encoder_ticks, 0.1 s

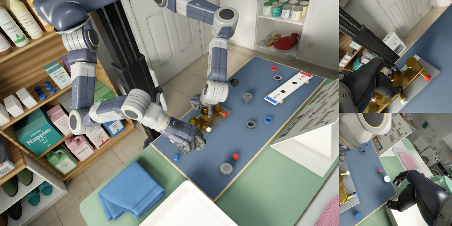R joints 46 48 -62 93 51 -76 -8, 542 -171 188, 0 0 -100, 82 57 0, 52, tips 15 13 124, 24 80 125, 6 80 126, -10 40 66, -21 39 60. L joints 3 70 -98 53 102 -101 -142, 414 38 81, 0 -1 -100, 97 -23 0, 42, tips 14 -18 124, 24 -75 125, 6 -74 125, -10 -43 56, -22 -42 51. Torso joints 707. Base. Camera 894 -388 780, -62 33 -71, 64 74 -22
2575,2593,1346,3104,2624,1184,1952,52,15,13,124,24,80,125,6,80,126,-10,40,66,-21,39,60,2081,2846,938,2651,3204,902,437,42,14,-18,124,24,-75,125,6,-74,125,-10,-43,56,-22,-42,51,707,0,0,2048

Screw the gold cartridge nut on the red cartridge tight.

2574,2593,1346,3104,2623,1184,1952,52,16,13,125,24,80,125,6,80,126,-10,41,66,-21,39,60,2081,2846,935,2651,3202,896,440,27,16,-27,122,23,-71,124,7,-70,124,-11,-43,56,-21,-42,51,707,0,0,2048
